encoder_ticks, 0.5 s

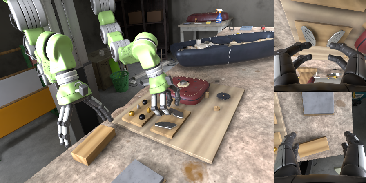R joints 17 -30 78 77 131 133 -152, 481 -322 135, 31 -10 -94, -10 -99 7, 126, tips 18 -74 147, 18 74 147, -18 74 147, -18 -74 147. L joints -30 22 34 54 129 118 84, 615 -51 79, 32 5 -95, -11 99 2, 42, tips 18 29 131, 18 -29 131, -18 -29 131, -18 29 131. Torso joints 746. Base. Camera 899 -543 472, -59 66 -47, 78 61 -12
2244,1704,2932,2926,3537,3566,324,126,18,-74,147,18,74,147,-18,74,147,-18,-74,147,1707,2304,2437,2661,3511,3385,3001,42,18,29,131,18,-29,131,-18,-29,131,-18,29,131,746,0,0,2048

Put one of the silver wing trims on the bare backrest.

2244,1704,2932,2926,3536,3566,324,126,18,-74,147,18,74,147,-18,74,147,-18,-74,147,1658,2389,2343,2610,3489,3317,3222,42,18,29,131,18,-29,131,-18,-28,131,-18,29,131,746,0,0,2048
